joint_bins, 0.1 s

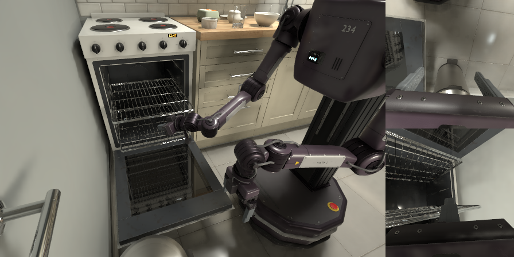R joints 21 4 -28 57 63 -34 23, 623 -339 530, 55 -70 -46, 78 62 0, 0. L joints 6 1 -15 93 3 -97 13, 481 146 519, 4 3 -100, -3 100 3, 110. Torso joints 490. Camera 758 446 1091, -29 -75 -59, -94 35 3

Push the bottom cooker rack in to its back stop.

128 128 128 127 127 129 129 1 128 128 128 128 129 128 128 255 121
